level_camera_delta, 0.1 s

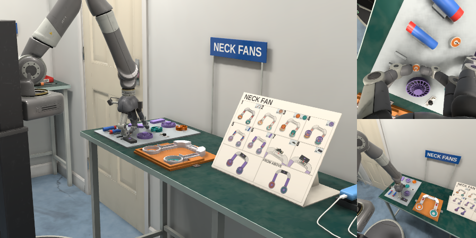R -216 560 1988, 0 100 0, 37 0 93, 14, tips 0 -21 158, 30 119 162, 0 17 159, -30 119 162. Camera 1378, 0 24 97, 100 -1 0

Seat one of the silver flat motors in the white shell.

R500500500500500500486t500507497i500495504m500490496r500495504
